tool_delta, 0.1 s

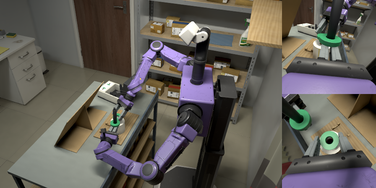R -148 1087 1189, -53 72 -44, -64 0 77, 57. L -152 1085 1093, 27 1 96, 96 0 -27, 11. Base. Camera 1222, 0 61 79, 100 0 0

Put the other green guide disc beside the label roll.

R498499502501500499490 L500500500500500500489 B500500500
